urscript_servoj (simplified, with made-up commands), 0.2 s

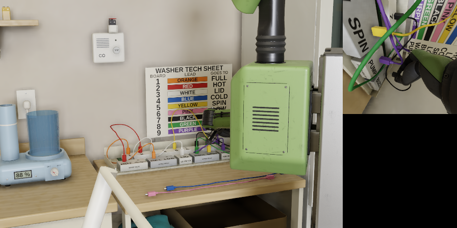R joints 1 67 63 -72 21, 287 -808 82, -66 -56 -49, 65 -76 0, 2, tips 16 35 124, 16 59 125, 6 44 67, -10 42 60. Torso joints 689. Base. Camera -81 1051 542, 32 -93 -19, -95 -33 -1
servoj([0.0237, 1.1631, 1.0993, -1.2509, 0.3672])
rq_move(250)
set_thumb([0.016, 0.035, 0.124])
set_index([0.016, 0.059, 0.125])
set_middle([0.006, 0.044, 0.067])
set_ring([-0.010, 0.042, 0.060])
set_torso([0.689])
set_base([0.000, 0.000, 0.0000])

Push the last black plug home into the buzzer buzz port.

servoj([0.0207, 1.1620, 1.1262, -1.3089, 0.3838])
rq_move(255)
set_thumb([0.017, 0.039, 0.123])
set_index([0.017, 0.054, 0.124])
set_base([0.000, 0.000, -0.0001])
